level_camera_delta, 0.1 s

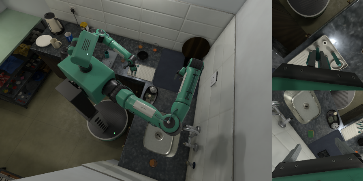R 366 861 472, 0 100 0, -79 0 62, 110. L 3 1310 848, 1 100 0, -41 1 91, 12. Base. Camera 2223, 3 91 42, 100 -4 0

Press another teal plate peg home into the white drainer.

R500500500 L501502499500500500488 B500500500
